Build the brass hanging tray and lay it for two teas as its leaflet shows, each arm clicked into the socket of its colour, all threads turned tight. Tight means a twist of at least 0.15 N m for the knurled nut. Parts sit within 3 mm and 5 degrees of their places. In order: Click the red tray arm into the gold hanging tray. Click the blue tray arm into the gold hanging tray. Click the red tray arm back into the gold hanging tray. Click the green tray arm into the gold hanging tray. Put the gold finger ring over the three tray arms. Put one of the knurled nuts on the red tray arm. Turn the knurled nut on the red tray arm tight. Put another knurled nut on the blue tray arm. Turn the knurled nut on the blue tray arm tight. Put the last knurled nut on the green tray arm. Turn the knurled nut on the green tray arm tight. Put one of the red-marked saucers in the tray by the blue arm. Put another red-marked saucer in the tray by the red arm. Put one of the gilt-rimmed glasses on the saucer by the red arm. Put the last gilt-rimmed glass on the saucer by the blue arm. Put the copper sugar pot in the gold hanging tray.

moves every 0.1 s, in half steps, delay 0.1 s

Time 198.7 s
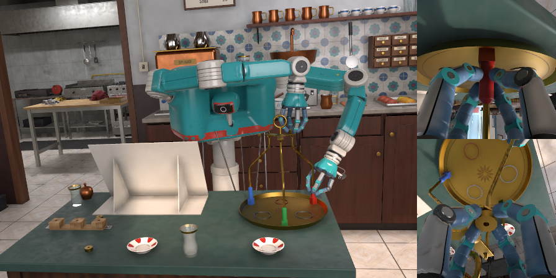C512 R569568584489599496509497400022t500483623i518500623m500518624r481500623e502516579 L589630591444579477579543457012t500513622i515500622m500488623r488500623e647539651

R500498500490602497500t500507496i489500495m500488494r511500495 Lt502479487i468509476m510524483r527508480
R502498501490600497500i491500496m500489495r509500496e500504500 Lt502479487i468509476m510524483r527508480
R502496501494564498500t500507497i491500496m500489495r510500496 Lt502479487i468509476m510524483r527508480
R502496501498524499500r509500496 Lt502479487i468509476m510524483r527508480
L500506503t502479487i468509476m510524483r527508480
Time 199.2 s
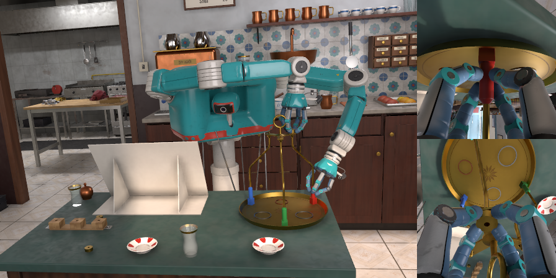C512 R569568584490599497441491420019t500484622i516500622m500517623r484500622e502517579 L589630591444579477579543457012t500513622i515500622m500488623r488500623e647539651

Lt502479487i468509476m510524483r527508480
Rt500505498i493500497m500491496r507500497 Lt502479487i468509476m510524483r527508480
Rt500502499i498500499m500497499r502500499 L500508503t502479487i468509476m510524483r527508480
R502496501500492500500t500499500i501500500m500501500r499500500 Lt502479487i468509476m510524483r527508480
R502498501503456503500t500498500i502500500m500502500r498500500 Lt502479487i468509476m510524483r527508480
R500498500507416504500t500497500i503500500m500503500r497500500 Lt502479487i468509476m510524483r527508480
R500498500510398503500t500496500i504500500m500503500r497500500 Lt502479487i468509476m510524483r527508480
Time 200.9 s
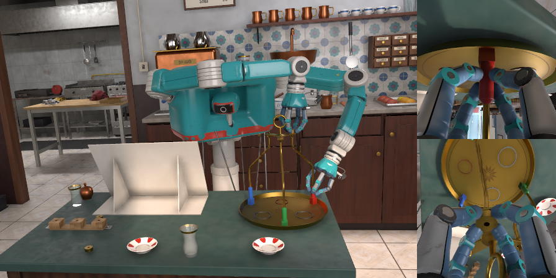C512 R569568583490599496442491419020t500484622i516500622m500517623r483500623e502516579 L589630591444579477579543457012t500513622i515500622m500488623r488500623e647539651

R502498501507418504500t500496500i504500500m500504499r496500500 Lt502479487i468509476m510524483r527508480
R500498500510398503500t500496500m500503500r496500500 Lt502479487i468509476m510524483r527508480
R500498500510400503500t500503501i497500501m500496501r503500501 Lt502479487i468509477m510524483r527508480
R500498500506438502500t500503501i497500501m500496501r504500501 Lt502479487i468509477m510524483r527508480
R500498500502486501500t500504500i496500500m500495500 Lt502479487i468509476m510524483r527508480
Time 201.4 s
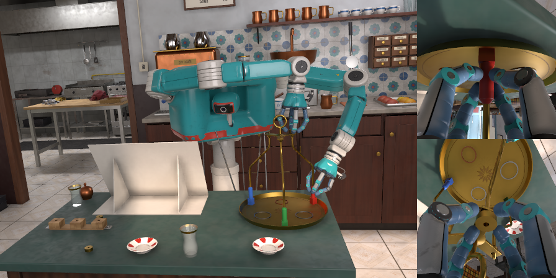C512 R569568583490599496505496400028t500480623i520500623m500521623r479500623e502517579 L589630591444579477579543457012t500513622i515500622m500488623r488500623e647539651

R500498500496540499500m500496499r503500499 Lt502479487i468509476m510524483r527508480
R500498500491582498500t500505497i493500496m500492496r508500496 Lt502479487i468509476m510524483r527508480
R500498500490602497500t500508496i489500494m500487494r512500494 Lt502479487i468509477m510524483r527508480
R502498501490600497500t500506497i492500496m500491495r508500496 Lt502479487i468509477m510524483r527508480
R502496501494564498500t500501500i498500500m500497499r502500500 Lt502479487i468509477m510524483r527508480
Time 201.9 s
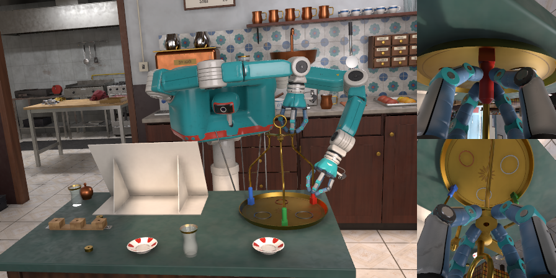C512 R569568583489599496466493406020t500484622i516500622m500517623r483500623e502516579 L589630591444579477579543457012t500513622i515500622m500488623r488500623e647539651

R502496501498514499500t500498501i502500501m500502501r498500501 Lt502479487i468509476m510524483r527508480
R500496500504458501500t500496501i503500501m500503501r497500501 Lt502479487i468509476m510524483r527508480
R499498502509418502500t500496500i504500500m500504500r496500500 Lt502479487i468509476m510524483r527508480
R499500502510398503500t500495500i505500500m500504500r495500500 Lt502479487i468509477m510524483r527508480
R500498500509400502500t500504500i497500500m500496499r504500500 Lt502479487i468509477m510524483r527508480
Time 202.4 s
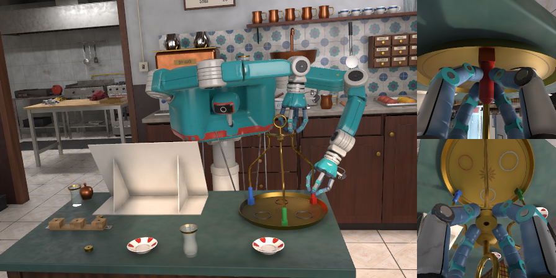C512 R569568584490599496468493405026t500480623i519500623m500520624r480500624e502516579 L589630591444579477579543457012t500513622i515500622m500488623r488500623e647539651

R502498501506438502500t500505499i493500498m500491497r508500498 Lt502479487i468509477m510524483r527508480
R500498500502486501500t500503500i497500500m500495499r504500499 Lt502479487i468509476m510524483r527508480
R500498500496540499500t500502499i497500499m500496498r504500498 Lt502479487i468509476m510524483r527508480
R502498501491582498500t500506497i492500496m500490495r510500495 Lt502479487i468509477m510524483r527508480
R502498501490604497500t500510495i485500492m500484492r516500492 Lt502479487i468509477m510524483r527508480
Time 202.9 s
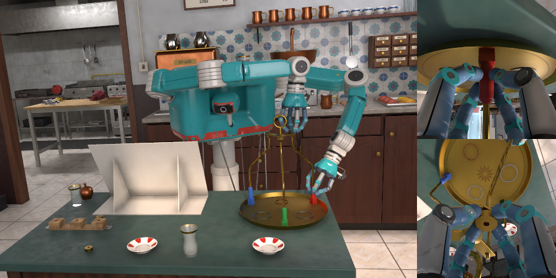C512 R568568584490599496502496400022t500482623i517500623m500518623r482500623e502516579 L589630591444579477579543457012t500513622i515500622m500488623r488500623e647539651

R502498501490600497500t500508496i488500494m500487494r512500494e500502500 Lt502479487i468509477m510524483r527508480
R500496500494562498500t500501500i497500499m500496499r503500499 Lt502479487i468509476m510524483r527508480
R502496501498514499500t500498501i502500501m500502501r498500501 Lt502479487i468509476m510524483r527508480
R502496501504460501500t500496501i504500501m500503500r496500501 Lt502479487i468509476m510524483r527508480
R500498500507418504500t500495500i504500500m500504499r496500500 Lt502479487i468509477m510524483r527508480
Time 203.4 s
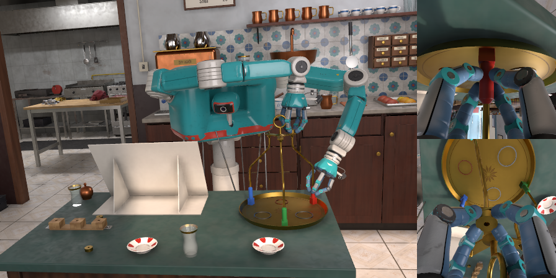C512 R569568583490599496443491418021t500483623i517500623m500518623r482500623e502516579 L589630591444579477579543457012t500513622i515500622m500488623r488500623e647539651

R500498500510398503500i504500500r496500500 Lt502479487i468509477m510524483r527508480
R500498500510400503500t500504500i497500500m500496500r504500500 Lt502479487i468509477m510524483r527508480
R500498500506438502500t500504499i495500498m500495498r506500498 Lt502479487i468509477m510524483r527508480
R500500500502486501500t500502500i498500500m500498500r503500500 Lt502479487i468509476m510524483r527508480
R500498500496540499500t500501500i498500500m500499500r502500499 Lt502479487i468509476m510524483r527508480
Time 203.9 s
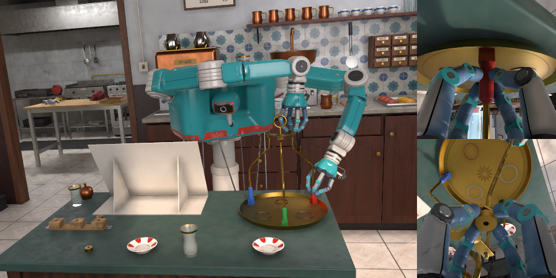C512 R569568583490599496514497401023t500482623i518500623m500518623r481500623e502517579 L589630591444579477579543457012t500513622i515500623m500488623r488500623e647539651

R500498500493582496500t500504498i494500498m500494498r507500497 Lt502479487i468509477m510524483r527508480
R502498501490602497500t500506497i492500496m500491496r509500496 Lt502479487i468509477m510524483r527508480
R500498500490600497500t500506497i490500495m500490495r510500495 Lt502479487i468509477m510524483r527508480
R502498501493564499500m500490496r510500496 Lt502479487i468509476m510524483r527508480
R502496501497524500500 Lt502479487i468509477m510524483r527508480
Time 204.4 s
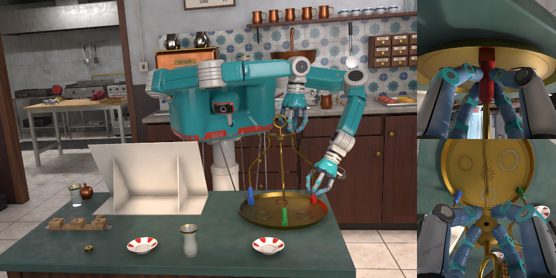C512 R569568583490599496449491414020t500484622i516500622m500517622r483500622e502516579 L589630591444579477579543457012t500513622i515500623m500488623r488500623e647539651

Rr509500496 Lt502479487i468509477m510524483r527508480
Rt500505498i490500496m500490495r510500496 Lt502479487i468509477m510524483r527508480
Rt500504498i492500496m500491496r508500496 Lt502479487i468509476m510524483r527508480
Rt500501500i497500499m500497499r503500499 Lt502479487i468509476m510524483r527508480
R500498503501492498500t500499500i501500500m500501500r499500500 Lt502479486i468509476m510524482r527508480
R500498503504456501500t500498500i502500500m500502500r498500500 Lt502479487i468509477m510524483r527508480
R500498500509416502500t500497500i503500500m500503500r497500500 Lt502479487i468509477m510524483r527508480
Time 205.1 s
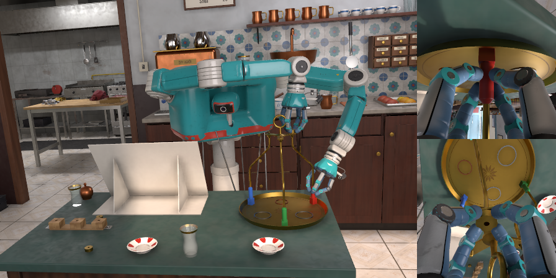C512 R569568584490599496442491419021t500483622i517500622m500518623r483500622e502516579 L589630591444579477579543457012t500513622i515500622m500488623r488500623e647539651

R500498500510398503500 Lt502479487i468509476m510524483r527508480
R500498500510402503500t500502501m500500501 Lt502479487i468509476m510524483r527508480
R500498500506438502500t500501500i497500499m500495499r504500499 Lt502479487i468509476m510524483r527508480
R500498500502484501500t500505498i490500496m500489495r510500496 Lt502479487i468509476m510524483r527508480
R500498500496540499500t500502501i497500501m500496500r503500501 Lt502479487i468509476m510524483r527508480
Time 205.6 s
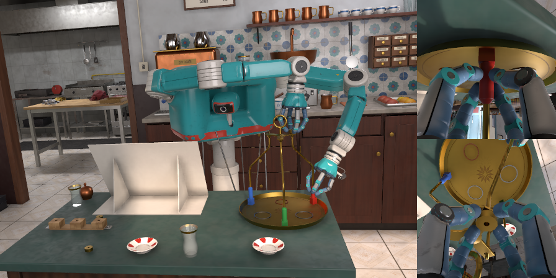C512 R569568584490599496514497401024t500482623i519500622m500520623r480500622e502517579 L589630591444579477579543457012t500513622i515500622m500488623r488500623e647539651

R502498501491584498500t500500501i501500500m500498499r499500500 Lt502479487i468509476m510524483r527508480
R502498501490604497500t500503499i496500499m500493498r505500498 Lt502479487i468509477m510524483r527508480
R500498500490600497500i494500497m500492496r507500496 Lt502479487i468509476m510524483r527508480
R500498500494562498500t500502499i498500499m500497499r503500499e498502499 Lt502479487i468509476m510524483r527508480
R502498501498514499500t500499500i501500500m500501500r499500500 Lt502479487i468509476m510524483r527508480
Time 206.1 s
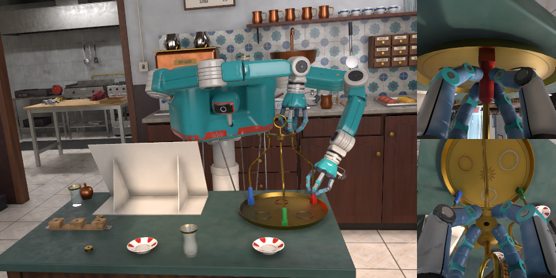C512 R569568583490599496449491414021t500483623i517500622m500517623r482500622e502516579 L589630591444579477579543457012t500513622i515500622m500488623r488500623e647539651

R500498503504460501500t500498500i503500500m500503500r498500500 L500506503t502479487i468509477m510524483r527508480
R499498502507418504500t500496500i504500500m500504500r496500500 Lt502479487i468509476m510524483r527508480
R500498500510398503500t500496500i504500500 Lt502479487i468509476m510524483r527508480
R500498500510400503500t500503500i498500501m500496500r503500501 Lt502479487i468509476m510524483r527508480
R500498500506438502500i497500501r503500501 L500508503t502479487i468509476m510524483r527508480
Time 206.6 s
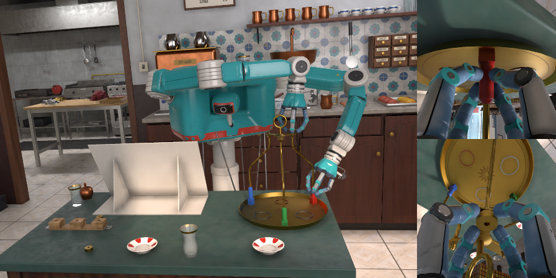C512 R569568584490599496487495401028t500480623i520500622m500521623r479500622e502517579 L589630591444579477579543457012t500513622i515500622m500488623r488500623e647539651

R500498500500486500500r504500501 Lt502479487i468509476m510524483r527508480
R502498501496540499500t500501500i499500499m500498499r502500499 Lt502479487i468509476m510524483r527508480
R500498500491582498500t500504498i493500497m500491496r508500496 Lt502479487i468509476m510524483r527508480
R500498500490602497500t500509495i487500493m500485492r514500492 Lt502479487i468509476m510524483r527508480
R500498500490600497500t500510495i486500493m500484492r515500492 Lt502479487i468509476m510524483r527508480
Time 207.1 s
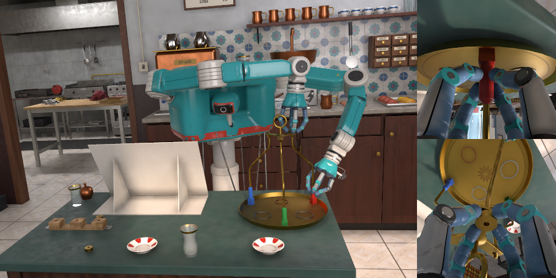C512 R569568584489599496484494401022t500483623i517500622m500518623r482500623e502516579 L589630591444579477579543457012t500513622i515500622m500488623r488500623e647539651

R502498501494564498500t500505497i491500496m500490495r509500496 Lt502479487i468509476m510524483r527508480
R502496501498516499500t500498500i500500499m500499499r500500499 Lt502479487i468509476m510524483r527508480
R502496501504460501500t500493501i506500501m500506500r494500501 Lt502479487i468509476m510524483r527508480
R502496501509422502500t500493501i507500501m500507500r494500501 Lt502479487i468509476m510524483r527508480
R500498503507426504500i507500502m500506501r494500502 Lt502479487i468509476m510524483r527508480
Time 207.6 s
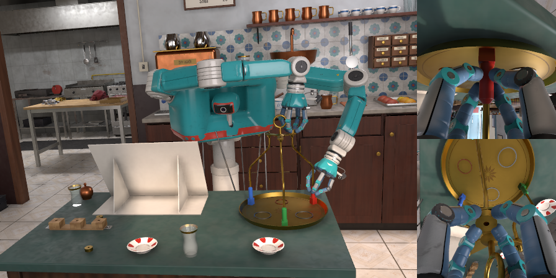C512 R569568583490599496452492413023t500482622i517500622m500518622r482500622e502516579 L589630591444579477579543457012t500513622i515500622m500488623r488500623e647539651

R500500500504450501500i503500501m500503501r497500501 Lt502479487i468509476m510524483r527508480
R500498500504462501500 Lt502479487i468509476m510524483r527508480
R498498499504464501500 Lt502479487i468509476m510524483r527508480
R500498500503464503500t500501500m500499500 Lt502479487i468509476m510524483r527508480
R500498500502468501500t500504500i496500500m500496500r505500500 Lt502479487i468509476m510524483r527508480
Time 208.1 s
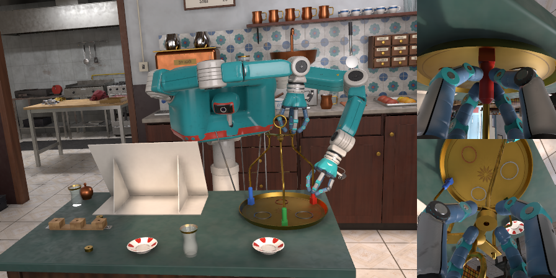C512 R569568584490599496500496400033t500477623i523500623m500523623r477500623e502516579 L589630591444579477579543457012t500513622i515500622m500488623r488500623e647539651

R502498501502482501500t500505500i495500500m500495500 Lt502479487i468509476m510524483r527508480
R500498500500502500500t500505500i495500500m500495500r506500500 Lt502479487i468509476m510524483r527508480
R500498500496544499500r503500500 Lt502479487i468509476m510524483r527508480
R500498500493584496500t500504499i494500498m500494498r507500498 Lt502479487i468509476m510524483r527508480
R502498501490602497500t500507497i489500495m500489495r512500495e500502500 Lt502479487i468509476m510524483r527508480
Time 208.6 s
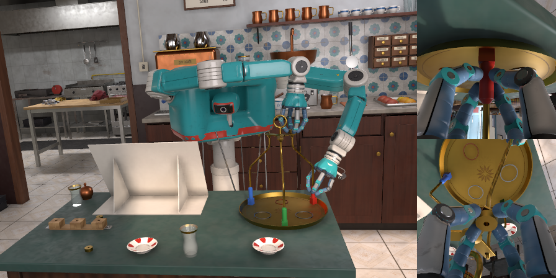C512 R568568584489599496502496400023t500482623i518500623m500519623r482500624e502516579 L589630591444579477579543457012t500513622i515500622m500488623r488500623e647539651

R502498501490598497500t500505498i491500496m500491496r510500496 Lt502479487i468509476m510524483r527508480
R502498501494562498500t500501499i498500499m500498499r502500499 Lt502479487i468509476m510524483r527508480
R500496500497516500500t500497501i503500501m500502501r497500501 Lt502479487i468509476m510524483r527508480
R500498500503460503500t500496501i504500501m500504501r496500501 Lt502479487i468509476m510524483r527508480
R502498501509418502500t500495500i505500500m500505500r495500500 Lt502479487i468509476m510524483r527508480
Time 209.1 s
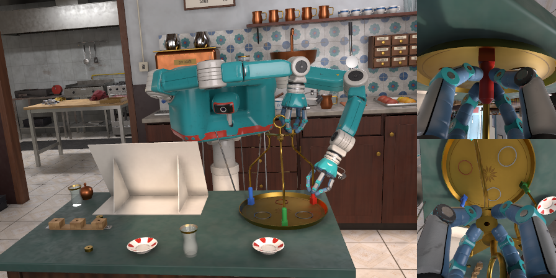C512 R569568583490599496443491419022t500483623i517500623m500518623r482500624e502516579 L589630591444579477579543457012t500513622i515500622m500488623r488500623e647539651

R500498500512398502500t500496500i505500500r495500500 Lt502479487i468509476m510524483r527508480
R500498500510400503500t500504500i496500500m500495500r504500499 Lt502479487i468509476m510524483r527508480
R500498500506438502500t500505499i494500498m500493498r509500497 Lt502479487i468509476m510524483r527508480
R502498501502486501500t500502500i497500500m500497500r504500499 Lt502479487i468509476m510524483r527508480
R500498500496540499500t500501499i498500499m500497499r503500499 Lt502479487i468509476m510524483r527508480
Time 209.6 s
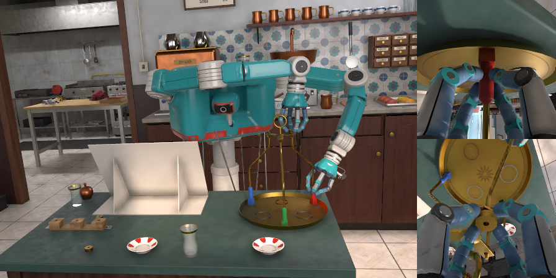C512 R569568584490599496514497401023t500482623i518500623m500518623r482500623e502517579 L589630591444579477579543457012t500513622i515500622m500488623r488500623e647539651

R500498500491582498500t500505498i493500497m500492496r508500496 Lt502479487i468509476m510524483r527508480
R500498500490602497500m500491496r509500496 Lt502479487i468509476m510524483r527508480
R502498501490600497500t500507497i490500496m500489495r511500495 Lt502479487i468509476m510524483r527508480
R500498503493564496500i490500496r511500495 Lt502479487i468509476m510524483r527508480
R502498501496524499500i491500496 Lt502479487i468509476m510524483r527508480
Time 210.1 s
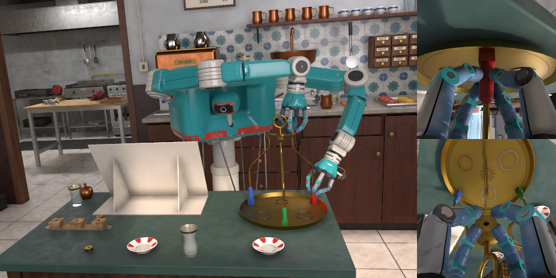C512 R569568583489599496450491414019t500484622i516500622m500517622r483500622e502516579 L589630591444579477579543457012t500513622i515500622m500488623r488500623e647539651

R502498501500506500500t500506497i490500495m500488494r512500494 Lt502479487i468509476m510524483r527508480
Rt500508497i488500494m500486494r513500494 Lt502479487i468509476m510524483r527508480
Rt500508496i487500493m500485492r515500493 Lt502479487i468509476m510524483r527508480
Rt500506497i490500495m500488495r511500495 Lt502479487i468509476m510524483r527508480
R500498500500498500500t500502499i497500499m500496499r504500499 Lt502479487i468509476m510524483r527508480
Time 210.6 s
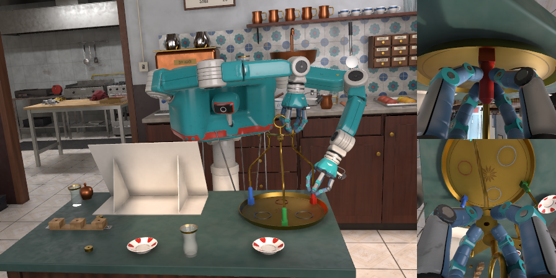C512 R569568583490599496440491420018t500485622i515500622m500516622r484500622e502516579 L589630591444579477579543457012t500513622i515500622m500488623r488500623e647539651

R500498500500492500500t500499500i501500500m500501500r499500500 Lt502479487i468509476m510524483r527508480
R502498501503462503500t500498500i502500500m500502500r498500500 Lt502479487i468509476m510524483r527508480
R502498501507428504500t500496500i503500500m500503500r497500500 Lt502479487i468509476m510524483r527508480
R500498500509412502500i503500500m500503500r497500500 Lt502479487i468509476m510524483r527508480
R500498500509414502500m500502499 Lt502479487i468509476m510524483r527508480
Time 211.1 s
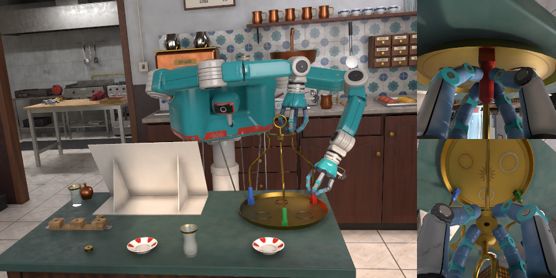C512 R569568584489599496473493404025t500481622i518500622m500520623r481500623e502516579 L589630591444579477579543457012t500513622i515500622m500488623r488500623e647539651

R498496499507444495500 Lt502479487i468509476m510524483r527508480
R500496500505480491500t500502501i498500501m500496500r504500500 Lt502479487i468509476m510524483r527508480
R498498499504498493500t500503501i497500501m500496501 Lt502479487i468509476m510524483r527508480
Rt500503501 Lt502479487i468509476m510524483r527508480
Rt500505500i495500500m500496500r502500500 Lt502479487i468509476m510524483r527508480
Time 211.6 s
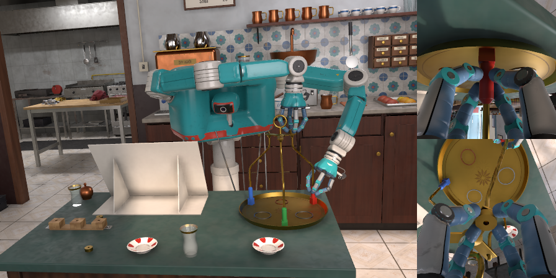C512 R568568583495600498505498400023t500482623i518500623m500518623r482500623e499517577 L589630591444579477579543457012t500513622i515500622m500488623r488500623e647539651

Rt500505500i495500500m500495500r499500500 Lt502479487i468509476m510524483r527508480
Rt500508496i488500494m500488494r512500494 Lt502479487i468509476m510524483r527508480
Rt500515491i479500487m500477486r523500487 Lt502479487i468509476m510524483r527508480
Rt500518488i475500483m500473482r528500483 Lt502479487i468509476m510524483r527508480
Rt500519488i474500482m500472481r528500482 Lt502479487i468509476m510524483r527508480
Rt500523484i469500476m500467475r533500476 Lt502479487i468509476m510524483r527508480
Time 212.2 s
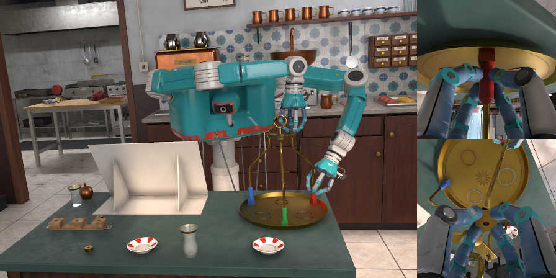C512 R569568583495600498505498400017t500485623i515500622m500516623r484500622e499517576 L589630591444579477579543457012t500513622i515500622m500488623r488500623e647539651

R500496500500510500500t500525482i466500472m500465471r535500472 Lt502479487i468509476m510524483r527508480
R500496500497522500500 Lt502479487i468509476m510524483r527508480
R500496500497528500500 Lt502479487i468509476m510524483r527508480
R500496500498528499500 Lt502479487i468509476m510524483r527508480
R500496500500528500500 Lt502479487i468509476m510524483r527508480
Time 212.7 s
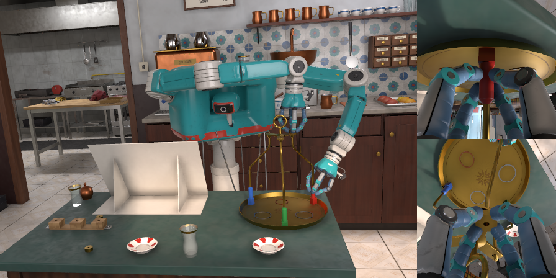C512 R569568583494600498491497400017t500485622i514500622m500516622r484500622e499517577 L589630591444579477579543457012t500513622i515500622m500488623r488500623e647539651

R500496500500526500500 Lt502479487i468509476m510524483r527508480
R502496501498516499500 Lt502479487i468509476m510524483r527508480
Lt502479487i468509476m510524483r527508480
R500496500500502500500 Lt502479487i468509476m510524483r527508480
Lt502479487i468509476m510524483r527508480
L500506503t502479487i468509476m510524483r527508480
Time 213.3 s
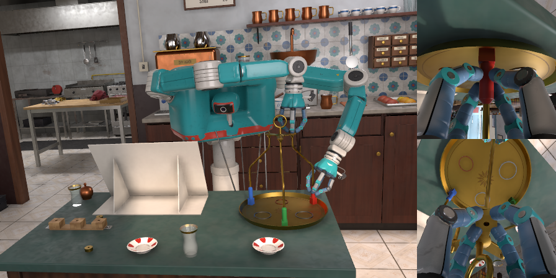C512 R569568583495600498477497403017t500485622i514500622m500516622r484500622e499517576 L589630591444579477579543457012t500513622i515500622m500488623r488500623e647539651

R500496500500496500500 L500502503t502479487i468509476m510524483r527508480
R500496500500492500500 L500500503t502479487i468509476m510524483r527508480
R502496501500494500500 L500498503t502479487i468509476m510524483r527508480
Rt500519488i473500481m499471480r528500481 Lt502484491i473504482m505520487r522504485
Rt500507497i490500495m500489495r511500495 Lt501494497i491503496m503507497r508503496
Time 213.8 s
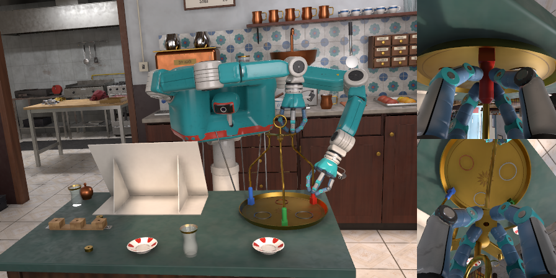C512 R569568583495600498481497402017t500485622i514500622m500516622r484500622e499517576 L589630591444580477579543457012t500513622i515500623m500488623r488500623e647539650

Rt500499500i501500500m500501500r499500500 Lt500501500i501500500m500499500r499500500
Rt500498500i502500500m500502500r498500500 Lt500502500i502500500m500498500r498500500
Rt500497500i503500500m500503500r498500500 Lt500503500i504500500m500497500r497500500
Rt500497500i504500500m500503500r497500500 Lt500504500i504500500m500497500r497500500
R499498502t500494500i506500500m500505500r495500500 L499498502t500512500i511500500m500488499r487500499
Rr495500500 Li509500500
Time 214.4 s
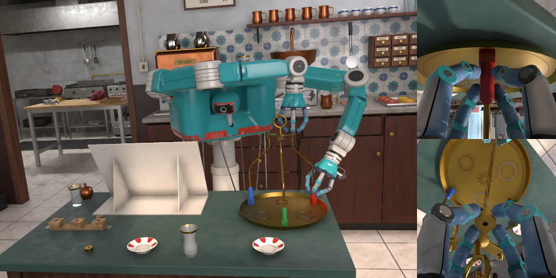C512 R569568583495600498481497402025t500481623i518500622m500520623r480500623e499517577 L589630592444579477579543457021t500518623i519500623m500484623r484500623e647539651

Rt500497500i504500500r497500500 Lt500507500m500491500r491500500
Rm500502500
hold
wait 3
R499498504
hold
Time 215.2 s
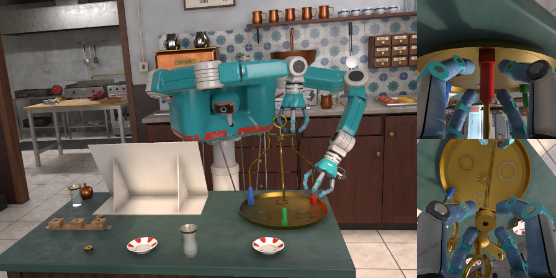C512 R569568583495600498481497402034t500477623i523500623m500524623r476500623e499517576 L589630592444579477579543457040t500527623i527500623m500473623r473500623e647539651

hold
R499498502
hold
L500496503t500501500i501500500m500499500r499500500
R500492503499502502500 L505488504
R500484503499504502500 L513478506
R505472504498504499500 L519470508
R508464506498504499500 L522464511
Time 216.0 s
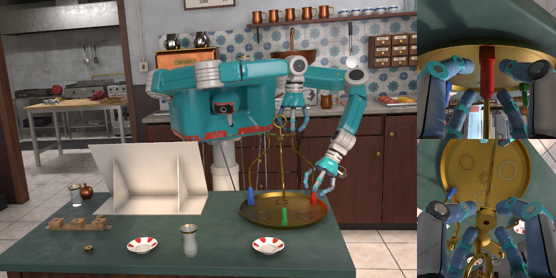C512 R569567584494600498480497402034t500477623i523500623m500524623r476500623e500516577 L590628592444579477579543457042t500528623i528500623m500473623r473500623e648538652

R509454508500504500500 L525458511
R511446509500504500500 L528458513
R505442510 L518472510
R491444511500502500500t500496500i504500500m500504500r496500500 L506488505
R458448488500504500500
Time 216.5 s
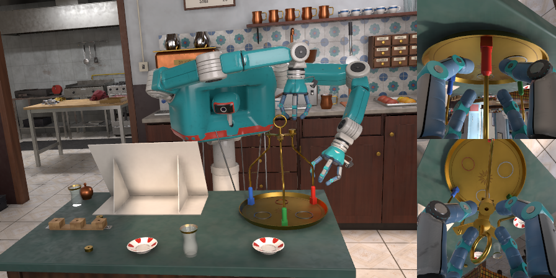C512 R571555585495600497476496403034t500477623i523500623m500524623r476500623e502509580 L596619595444579476579543457042t500528623i528500623m500473623r472500623e651531659

R426456463500504500500e431472454
R408472448500506500500e409474446
R403486444500508500500e405490448
R403496444500508500500
R403502444500508500500
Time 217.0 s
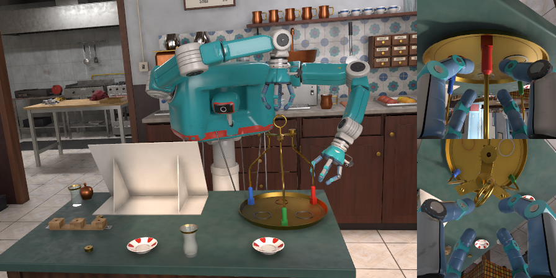C512 R553546576495600497472496404041t500473623i527500623m500527623r472500623e484503570 L596619595444579477579543457042t500528623i528500623m500473623r472500623e651531659

R403504444502508501500 L499496502
R403508444502508501500
R402510448500508500500
R401512450500508500500
R398514453500510500500
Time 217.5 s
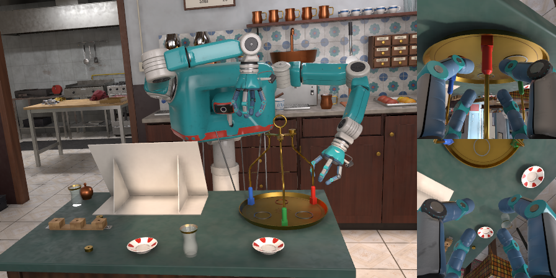C512 R527548560495600498465497407041t500473623i527500623m500528623r472500623e458506561 L596619595444579477579544457042t500528623i528500623m500473623r472500623e651531659

R397516457500510500500
R396518461500510500500
R395520469500510500500
R395524476500510500500e403506525
R393528480500510500500
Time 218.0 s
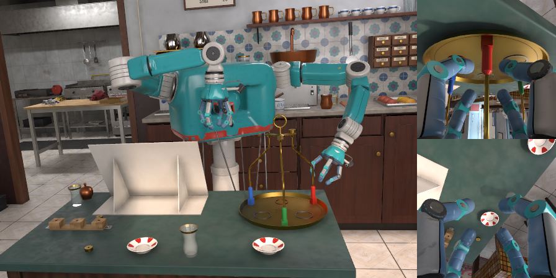C512 R500553548496600499456497410041t500473623i527500623m500528623r472500623e431510562 L596619595444579477579544457042t500528623i528500623m500473623r472500623e651531659

R393530487500510500500
R393534496500510500500
R395536505498510499500
R396540514500510500500
R398544521501512498500
